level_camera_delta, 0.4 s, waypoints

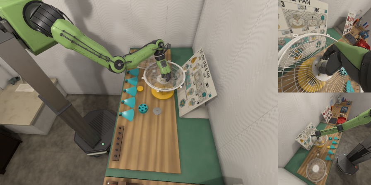R 133 719 681, 4 99 11, 35 9 -93, 30, tips 18 25 124, 22 68 124, 10 73 126, -10 43 55. Base. Camera 887, -5 79 61, 100 7 0

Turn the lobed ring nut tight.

R493504499499501501508t500496500i500505500m500505500r500500500 B500500500
